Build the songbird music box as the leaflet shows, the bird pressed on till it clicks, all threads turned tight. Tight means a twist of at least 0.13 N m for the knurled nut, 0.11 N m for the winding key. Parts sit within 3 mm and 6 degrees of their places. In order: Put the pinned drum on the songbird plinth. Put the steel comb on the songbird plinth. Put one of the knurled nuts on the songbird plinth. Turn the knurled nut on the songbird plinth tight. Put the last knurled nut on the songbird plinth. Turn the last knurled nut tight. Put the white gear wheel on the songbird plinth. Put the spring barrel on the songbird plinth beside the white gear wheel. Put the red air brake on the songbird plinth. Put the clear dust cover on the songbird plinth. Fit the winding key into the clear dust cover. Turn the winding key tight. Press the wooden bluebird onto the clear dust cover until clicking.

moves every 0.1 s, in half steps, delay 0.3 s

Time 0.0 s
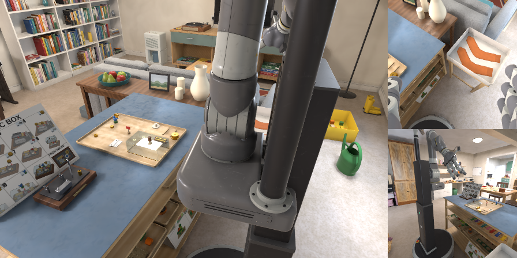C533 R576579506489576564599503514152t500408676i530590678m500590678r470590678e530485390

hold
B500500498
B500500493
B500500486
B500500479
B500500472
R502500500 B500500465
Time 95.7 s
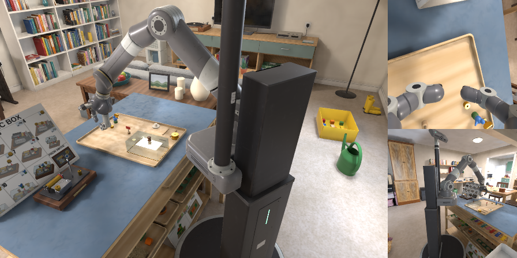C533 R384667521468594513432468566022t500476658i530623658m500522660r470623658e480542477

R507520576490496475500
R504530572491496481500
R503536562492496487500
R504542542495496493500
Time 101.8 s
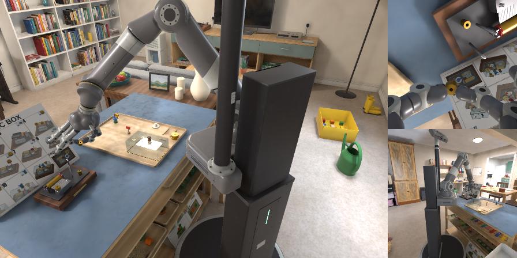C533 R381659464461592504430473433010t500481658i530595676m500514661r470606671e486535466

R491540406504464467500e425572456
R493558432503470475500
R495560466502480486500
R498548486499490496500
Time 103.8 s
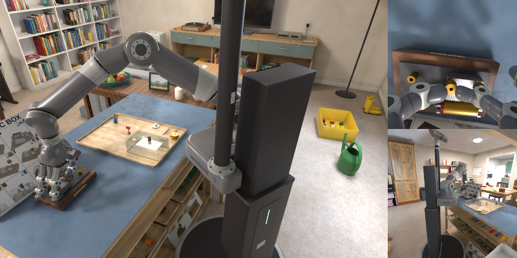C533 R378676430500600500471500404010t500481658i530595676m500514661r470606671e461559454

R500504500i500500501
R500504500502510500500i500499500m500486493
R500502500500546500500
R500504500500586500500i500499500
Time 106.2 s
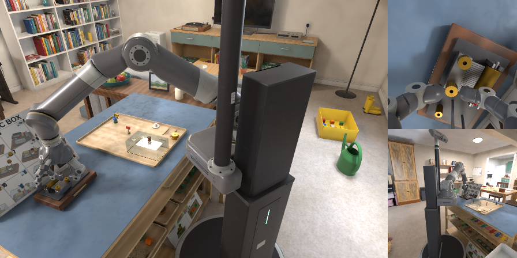C533 R378677430500600500400500491021t500476658i530595676m500520660r470606671e462558444

R502500500500394500500i500512491r500510492
R502500500500402500500t500504500i500509492m500495500r500506495
R500500500500440500500t500505500
R500500500500480498500m500495500r500501499
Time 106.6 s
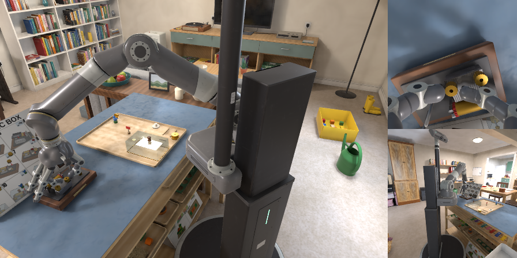C533 R378677430500600500438500421020t500477658i530617663m500520660r470620661e461559451

Rt500500499m500499499
R500500500500510500500t500502498i500499502m500494497r500500499
R500500500500548502500t500505496i500496504m500489494r500497503
R500500500500586500500t500508496i500493506m500486493r500493506
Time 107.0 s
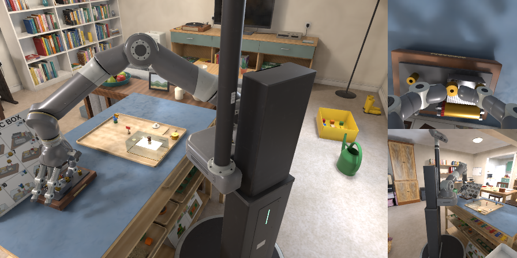C533 R378677430500600500472500404014t500480659i530624657m500517661r470623659e461560455

R500500500500602500500t500507496i500493506m500489494r500492506
R500502500500606500500t500506498i500492506m500491496
R500502500500606500500t500506497i500492506r500495504
R500502500500606500500t500507497i500492506m500490495r500494504e505496461
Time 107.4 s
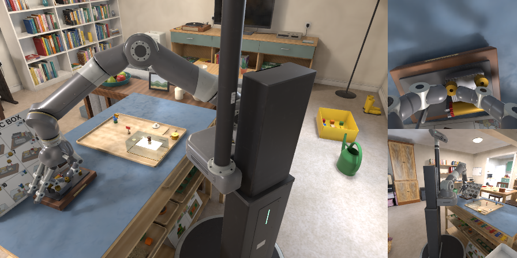C533 R378677430500600500433500426011t500480657i530620661m500515659r470618663e461559452

R500502500500604500500i500492505r500494504
R500502500500604500500i500492505r500497502
R500502500500604500500i500493504r500497502
R500502500502598500500t500505498m500492496
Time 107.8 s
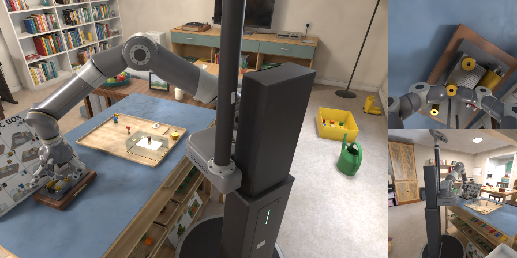C533 R378677430500600500400500498011t500481657i530611668m500515659r470610669e462558445

R500502500502562500500t500502499i500501499m500497499r500499500
R500502500500522502500t500499500i500504498m500501500r500501499
Rt500497500m500502500
R500502498500490500500t500497500m500503500
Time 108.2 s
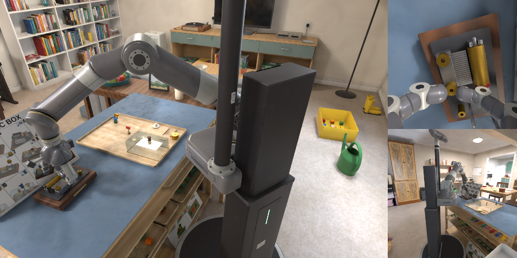C533 R378677430501600500425500566011t500481657i530604672m500515659r470607671e463558438

R500502498500452500500
R500500500500412500500t500499500m500502500
R500498502500396500500
R500500498500394500500i500502498m500501500r500502499
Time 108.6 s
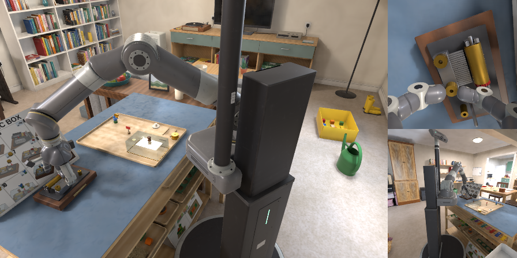C533 R378677430500600500423500564016t500478657i530608670m500517659r470607670e463558438

R500500498500394500500i500509493m500501500r500509493
R500500500500396498500i500512491r500512491
R500498502500396500500t500500501i500513491r500513490
R500500500500396500500i500509493r500509493
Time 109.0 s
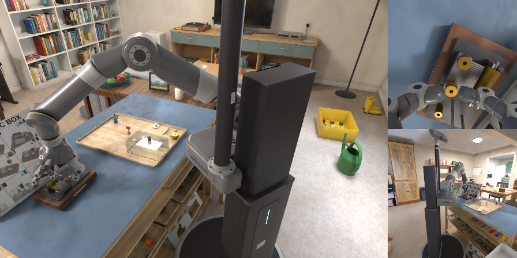C533 R378677430500600500400500490018t500478657i530609669m500519660r470609669e462558444

R502500500500396500500r500506495
R502500500500402500500t500504500i500503497m500496500
R502500500500440500500t500505500
R500500500500480500500t500505500m500496501
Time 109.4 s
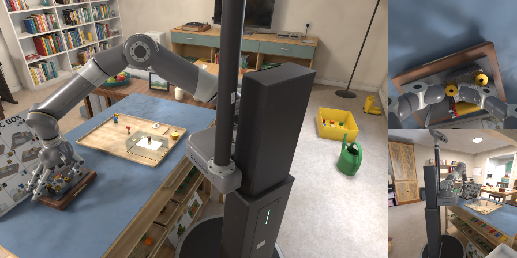C533 R378677430500600500438500422018t500478658i530622659m500519660r470622659e461559451

R500500500t500499500m500500501
R500500500500510500500t500502498i500498502m500496497r500498502
R500500500500546500500i500495504r500495504
R500500500500586500500t500504498i500494505m500495497r500494505
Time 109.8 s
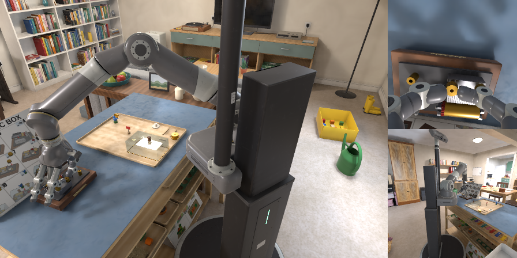C533 R378677430500600500471500404013t500481658i530624657m500517660r470624657e461559455

R500500500500604500500t500503499i500493505
R500500500500606500500i500495504m500496499r500495504
R500500500500604500500i500496504r500495504
R500500500500604500500i500497503
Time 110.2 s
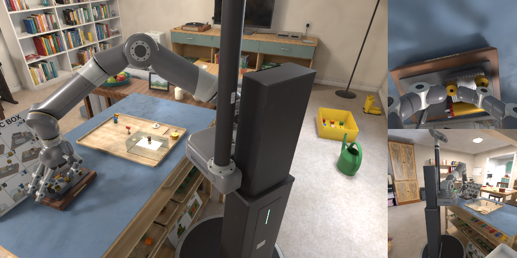C533 R378677430500600500433500426012t500480657i530620661m500516659r470619661e461559452

R500502500500604500500
R500502500500606500500i500500499
R500502500500606500500i500500499
R500502500500598500500t500502499i500500499m500497499
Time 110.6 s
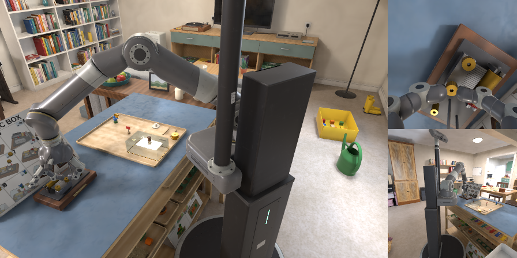C533 R378677430500600500400500498012t500480658i530615665m500516659r470615665e462558446

R500500500502560500500t500501500i500500501m500499500
R500502500502520500500t500499500i500499501m500501500
R500502500t500498500i500499501m500502500
R500502500500500500500t500497500m500503500
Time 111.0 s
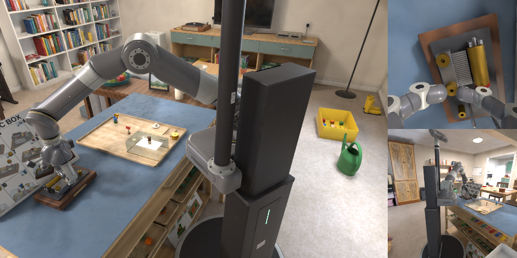C533 R378677430500600500425500566012t500480658i530614665m500516659r470614666e463558440

hold
hold
R500500502500498502500i500504497r500503497
R500500500500490502500i500507495m500501500r500507495
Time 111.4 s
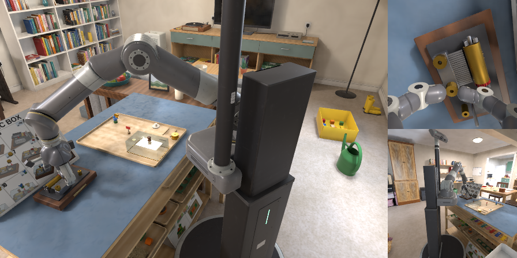C533 R378677430501600500428500570016t500479658i530613666m500518659r470614666e463558438

R502500500500454500500i500509493r500508493
R500498500500414498500i500507494r500507494e499500520
R500498500500396498500i500504496r500504496
R500500498500394500500r500503497
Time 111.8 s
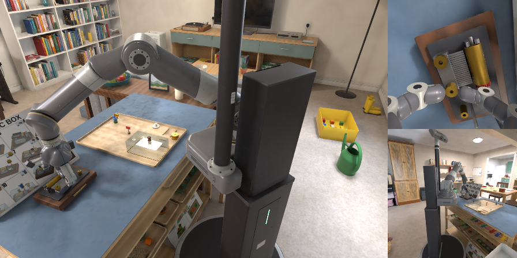C533 R378677430500600501423499564018t500478658i530619662m500519659r470618662e463558438

R500500500500396500500i500502498
R502500500500396500500
R502500500500396500500r500501500
R500500500500394498500
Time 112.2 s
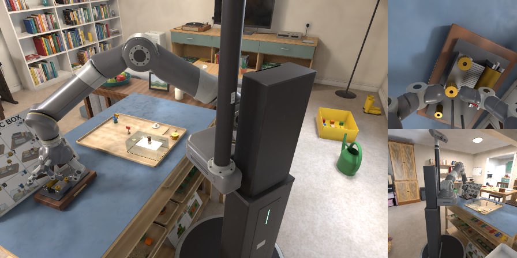C533 R378677430500600501400500491019t500477658i530623658m500520660r470623657e462558444

R500498500500394498500
R500500500500402500500t500504500m500497500
R502500500500440500500t500505500m500496500
R502500500500480500500
